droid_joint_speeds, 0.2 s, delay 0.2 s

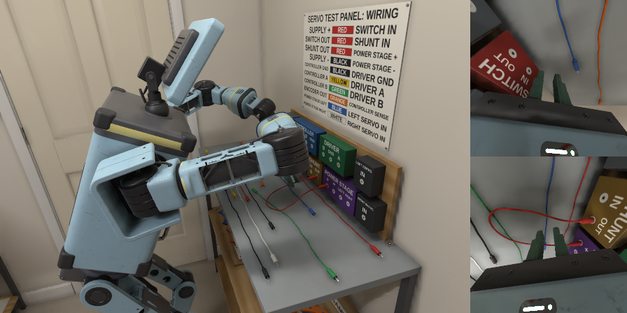R joints 128 14 -103 97 -100 86 -24, 531 -45 72, 32 -17 -93, 91 32 25, 20. L joints 131 41 -108 99 -104 83 -69, 589 264 80, 32 25 -91, -76 64 -9, 20. Torso joints 406. Base. Camera 135 -879 594, 20 89 -41, 96 -26 -7

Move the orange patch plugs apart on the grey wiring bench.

[-0.09, -0.47, 0.03, -0.69, 0.53, 0.52, 0.60, 0.82, 0.03, 0.24, -0.11, -0.27, 0.02, 0.20, 0.18, 0.82, -0.007, 0.000, 0.000, 0.00]
